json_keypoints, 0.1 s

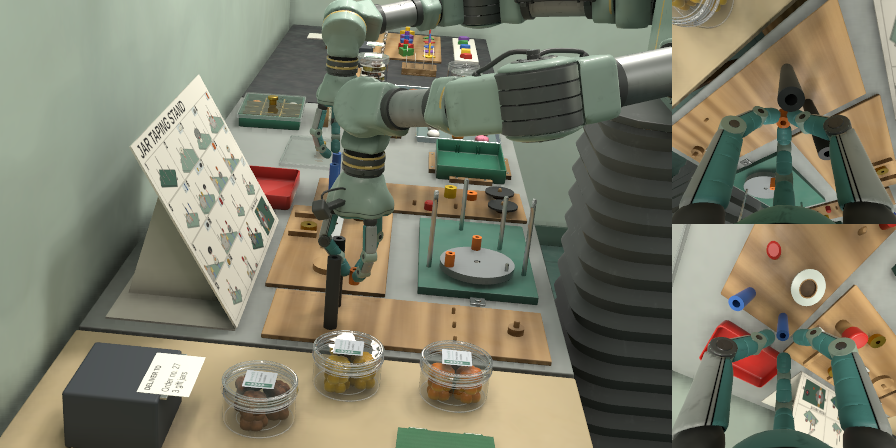R 625 -250 886, 0 1 -100, -17 98 1, 25, tips 0 -21 147, 18 10 147, -18 10 147. L 551 247 869, 1 0 -100, 100 -6 1, 10, tips 0 13 146, 12 -7 146, -11 -6 146. Base. Camera 496 1540 1462, 6 -92 -38, -99 -9 6
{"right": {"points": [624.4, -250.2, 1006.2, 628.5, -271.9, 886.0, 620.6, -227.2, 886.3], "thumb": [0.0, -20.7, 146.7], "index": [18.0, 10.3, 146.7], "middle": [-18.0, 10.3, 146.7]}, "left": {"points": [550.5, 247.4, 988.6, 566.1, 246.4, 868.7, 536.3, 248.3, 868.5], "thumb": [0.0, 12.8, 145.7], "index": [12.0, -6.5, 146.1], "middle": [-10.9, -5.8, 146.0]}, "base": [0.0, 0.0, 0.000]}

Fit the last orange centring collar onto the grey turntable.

{"right": {"points": [624.2, -250.0, 1006.3, 628.4, -271.9, 886.2, 620.4, -226.9, 886.4], "thumb": [0.0, -20.6, 146.7], "index": [18.0, 10.3, 146.3], "middle": [-18.0, 10.3, 146.3]}, "left": {"points": [491.5, 254.1, 1015.3, 501.1, 253.7, 895.3, 481.1, 253.7, 895.4], "thumb": [0.0, 3.8, 140.9], "index": [-1.0, 0.4, 138.2], "middle": [2.1, 0.2, 139.0]}}
